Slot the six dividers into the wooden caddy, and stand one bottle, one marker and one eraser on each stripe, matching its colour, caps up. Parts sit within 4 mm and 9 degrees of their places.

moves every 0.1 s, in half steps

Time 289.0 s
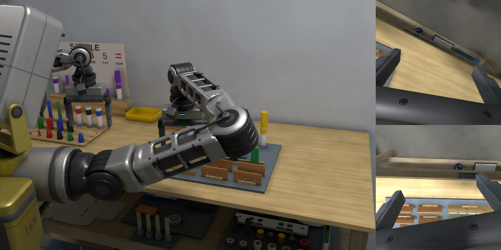C523 R494629504500600500400500510110e522587439 L421621536500600500401500510110e352578521

hold
R500496500 L500496500
R500484500e500484500 L500484500e500484500
R500466500e500466500 L500466500e500466500
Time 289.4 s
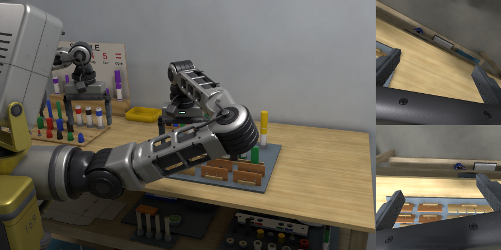C523 R494626504500600500400500510110e522586439 L422618536500600500401500510110e352577521

R500454500e500454500 L500452500e501456498
R500448500e498452499 L500448500e501454498
R500450500e498454499 L500452500e501456498
R500458500e500458500 L500458500e500458500
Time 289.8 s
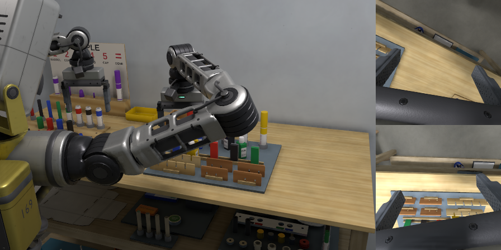C523 R494616504500600500400500510110e522576439 L421608536500600500401500510110e352567520

R500460500e500458500 L500460500e500458500
R500462500e500460500 L500460500e500458500
R500462500e500460500 L500462500e500460500
R500466500e502464501 L500466500e499462502
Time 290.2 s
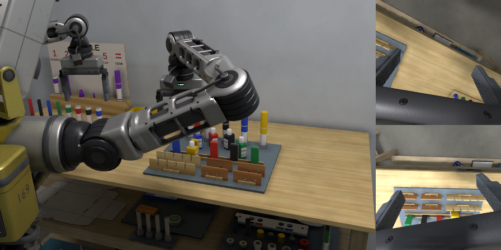C523 R494607504500600500400500510110e522567439 L422599536500600500401500510110e352558520

R500476500e504472500 L500478500e498470503
hold
hold
hold
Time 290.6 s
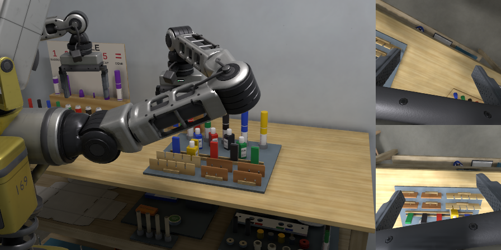C523 R494606504500600500400500510110e522563439 L422598536500600500401500510110e352555521

hold
hold
B502500500
B510500500
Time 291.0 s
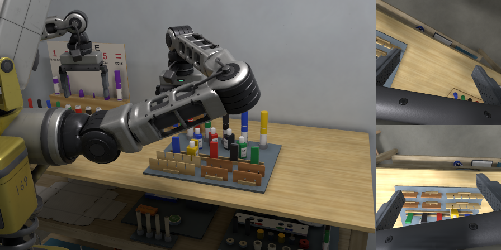C523 R494605505500600500400500510110e522563439 L422597536500600500401500510110e352555521

B523500500
B536500501
B547500501
B556500501
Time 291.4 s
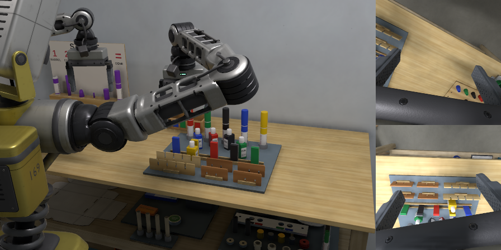C523 R496605521500600500400500509110e524563453 L423597553500600500400500510110e353555535

B561500500
B563500500
B561500501
B557500501
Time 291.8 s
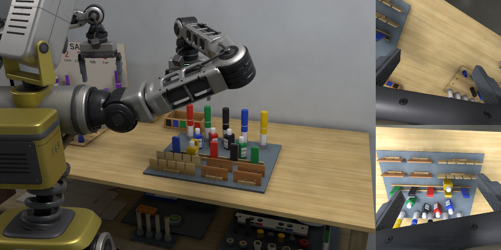C523 R498605549500600500400500509110e526563480 L425597580500600500400500510110e356555561

B549500501
B539500500
B527500500
B514500500
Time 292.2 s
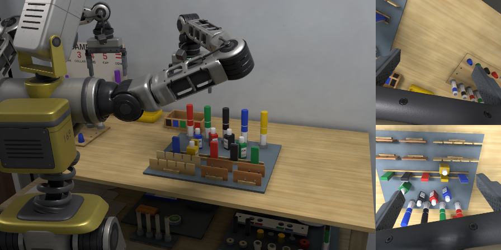C523 R500605564500600500400500509110e528563498 L427598595500600500400500510110e357555579

hold
hold
hold
hold
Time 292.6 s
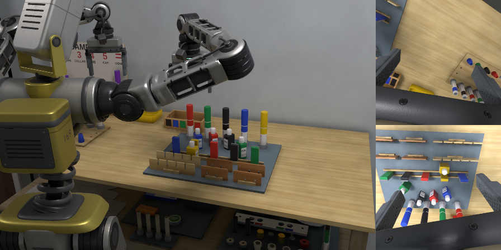C523 R500605564500600500400500509110e528563499 L427597595500600500400500510110e357555580

hold
hold
hold
B500500496
B501500486
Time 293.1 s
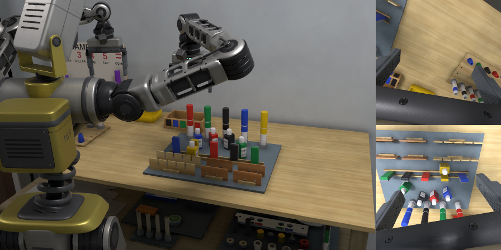C523 R500605563500600500401500510110e528563498 L427597595500600500401500510110e358555580

B502500472
L503500499 B502500458
R501500498 B503500446
R502500497 B503500436
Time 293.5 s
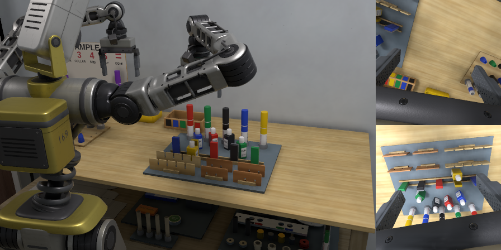C523 R508605550500600500403500523110e527563484 L441597591500600500403500524110e368555585

B504500430
B504499426
L501500498 B504499426
B504500428
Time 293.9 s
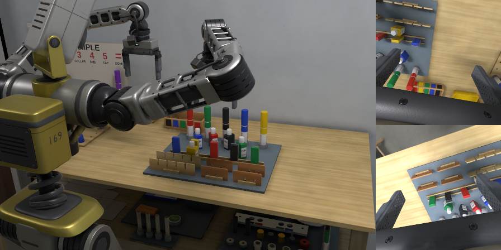C523 R518605527500600500410500544110e522564459 L461597582500600500410500544110e388555592

B504500433
B504500441
B503500452
L499500502 B502500464
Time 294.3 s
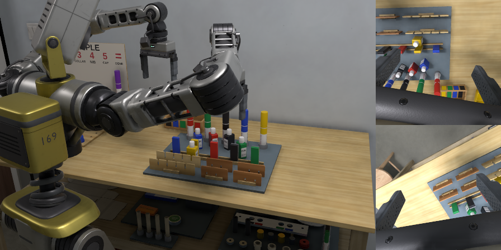C523 R522605509500600500419500558110e514564440 L475597573500600500419500559110e406555595

B501500478
R499500502 B500500491
L499500502
R499500502 L499500502 B500500499
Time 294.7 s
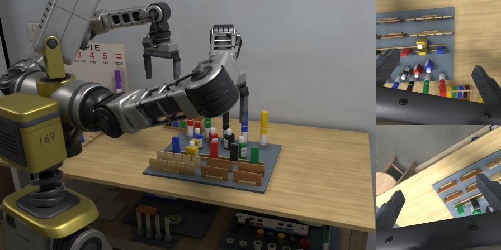C523 R522605506500600500420500561110e511564436 L476597571500600500421500561110e409555595

B500500496
B500500494
B501500493
B501500492
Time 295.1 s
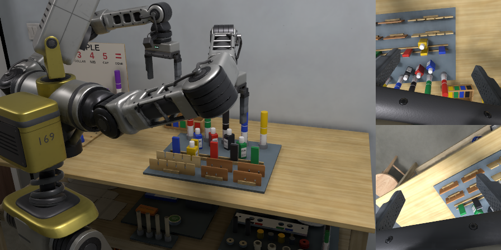C523 R522605504500600500421500562110e510563434 L477597570500600500422500562110e411555595

B501500490
B500500489
B500500488
B501500487
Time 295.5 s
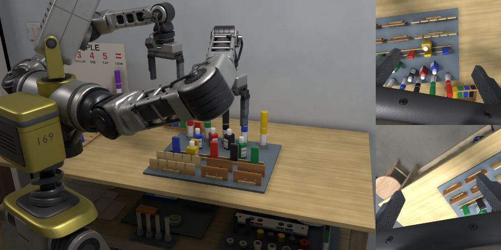C523 R522605500500600500424500565110e508563431 L480597567500600500424500565110e414555595

B501500485
B501500484
B501500484
B501500484
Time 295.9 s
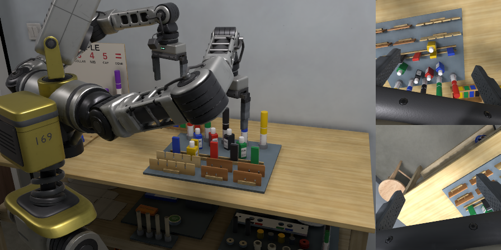C523 R522605496500600500426500568110e505563427 L483597564500600500427500568110e418555595

B501500483
B501500482
B501500482
B501500483
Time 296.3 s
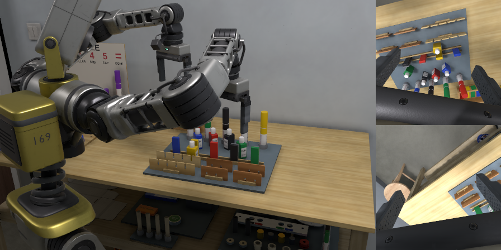C523 R522605490500600500430500571110e501563422 L486597561500600500430500572110e424555594

B501500483
B501500482
B501500482
B501500483
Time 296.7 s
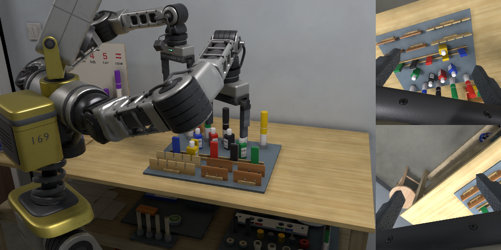C523 R521605484500600500434500575110e497563417 L490597556500600500434500575110e429555593

B501500484
B501500485
B501500485
B501500486
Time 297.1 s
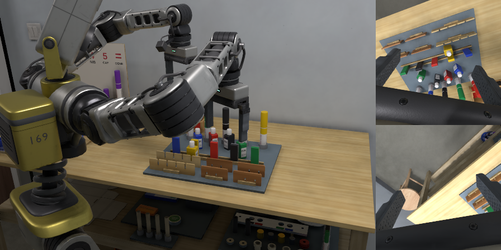C523 R521605478500600500438500578110e493563413 L493597552500600500438500579110e433555592

B501500487
B500500488
B500500489
B500500491
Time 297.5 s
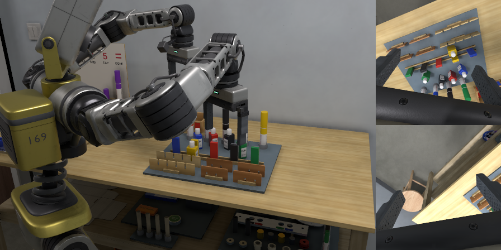C523 R520605474500600500441500581110e490563410 L495597549500600500441500581110e437555591

B501500493
B501500494
B500500495
B500500496
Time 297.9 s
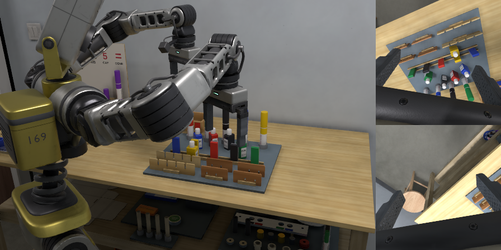C523 R520605472500600500442500582110e489563409 L496597548500600500442500582110e439555591

hold
hold
hold
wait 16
B500500499
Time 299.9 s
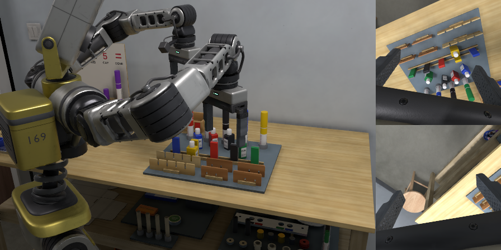C523 R519605472500600500442500582110e488563408 L496597548500600500443500582110e439555591

B499500491
B496500476
R499500497 B493500459
B491500445
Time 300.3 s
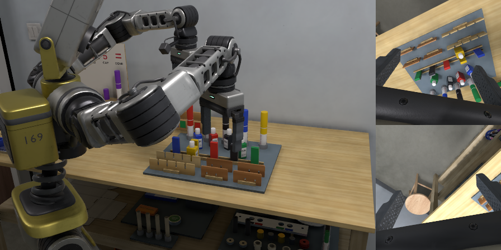C523 R517605467500600500446500584110e481563402 L497598543500600500446500584110e443555587

L500500496 B490501436
R499500497 B489501432
R498500499 B489501434
B491500440
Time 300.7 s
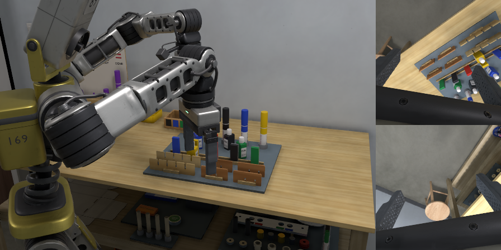C523 R502605440500600500465500594110e455564387 L499597520500600500466500594110e455555576

B493500451
L501500503 B495500466
B497500483
R501498503 B501500490
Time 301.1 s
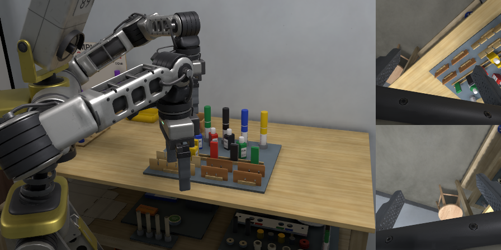C523 R492605429500600500476500597110e440564381 L498597508500600500476500597110e461555569

R502500504 L502500504 B506500480
B511500462
R502502497 L502502497 B515500447
B517499438
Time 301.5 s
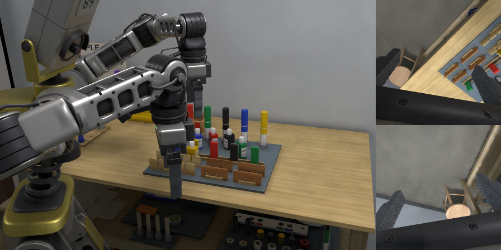C523 R489605421500600500486500599110e432564378 L503597499500600500486500599110e471555563

R498500499 L499500497 B517499437
R498500499 B515499442
B512499454
B508500470
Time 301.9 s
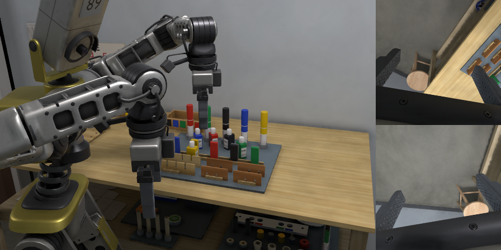C523 R481605407500600500503500600110e418564375 L507597482500600500503500600110e488555550

L501500503 B503500488
R502498504
hold
hold
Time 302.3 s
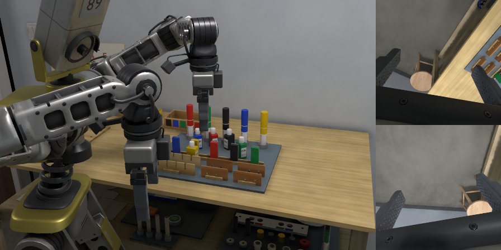C523 R480605406500600500505500600110e416563375 L508597480500600500505500600110e490555549

L500500500
hold
hold
hold
L499504506500496500500
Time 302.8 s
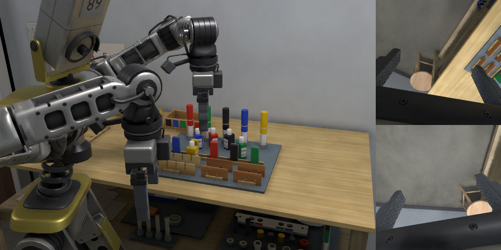C523 R480605406500600500505500600110e416563375 L508597480500600500505500600110e490555549

L497508512500490500500
L495514525500480500500
L491520534500470500478
L490524541500466500500
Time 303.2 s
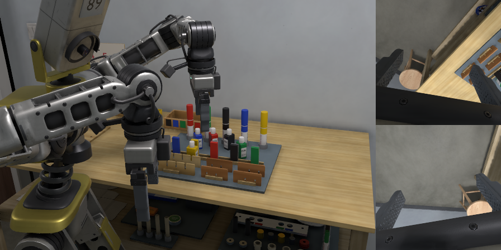C523 R480605406500600500505500600110e416563375 L506600485500600500491500600102e490555555

L489524542500464500465
L491526543500462500500
L491526543500462500479
L490526545499462502500
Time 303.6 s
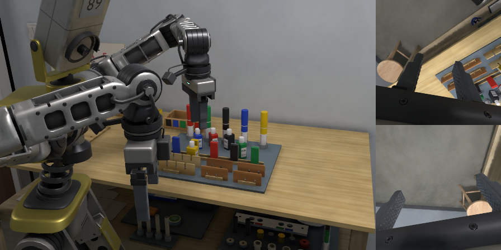C523 R480605406500600500505500600110e416563375 L504606495500600500461500592046e490555565

L490524545502462501479
L490524545502462501500e489496542
L491526543500462500497e486496543
L489526542500464500500
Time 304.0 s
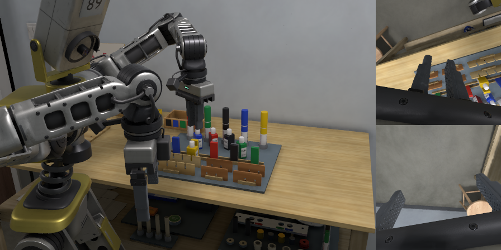C523 R480605406500600500505500600110e416563375 L502611504500600500439500579022e487555575

L490526545500464500500
L490524545500462500500
L490526545500462500500
L491526543502462501500
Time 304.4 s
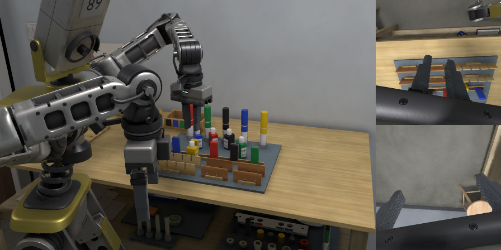C523 R480605406500600500505500600110e416563375 L500618515500600500418500557022e484557584

L491526543500462500500
L488526544500462500500
L488526544499464502500
L491526543500464500500e478504538
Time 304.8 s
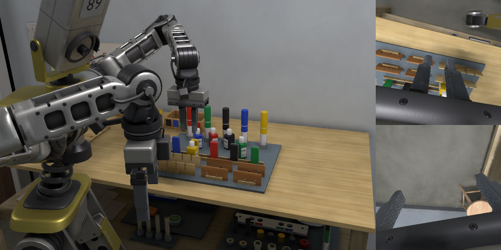C523 R480605406500600500505500600110e416563375 L497623524500600499405500532022e481559593

L491526543500462500500
L490524545500462500500
L490524545502462501500
L490526545502462501500
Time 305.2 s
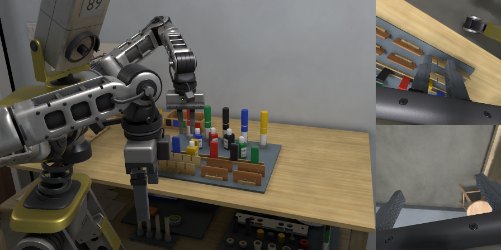C523 R480605406500600500505500600110e416563375 L495628533500600500400500507022e476561601

L491526543500462500500
L489526542500464500500
L488526544500464500500
L490526545500462500500
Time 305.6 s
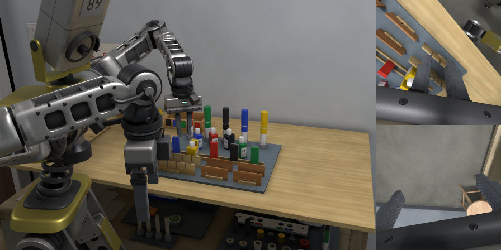C523 R480605406500600500505500600110e416563375 L493634542500600500402500479022e470565609

L491524543500462500500e467516532
L491526543502462501500
L490526545502464501500
L490526545500464500500
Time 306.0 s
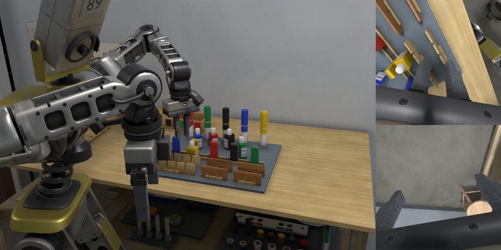C523 R480605406500600500505500600110e416563375 L491640553500600500414500449022e462570616

L488526544500462500500
L489526542502462501500e463544531
L491526543502462501500e459540529
L490526545500462500500e451536527
